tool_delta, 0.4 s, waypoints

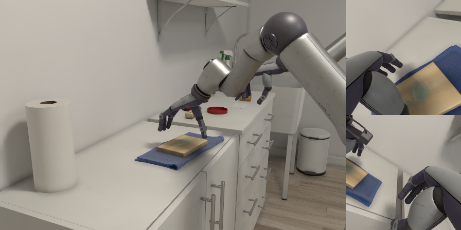R 286 249 1176, -19 97 15, -77 -24 59, 40, tips 17 23 137, 25 79 138, 5 80 138, -14 80 134. L 39 352 1092, -2 100 2, 84 3 -54, 106, tips 16 25 129, 30 -127 130, 5 -128 131, -19 -127 127. Camera 422, 0 26 97, 100 0 0

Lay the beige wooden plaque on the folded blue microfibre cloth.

R500500500500500500499t500500500i500501500m500500500r500500500 L457548434500500500500t500500500i500500500m500500500r500499500
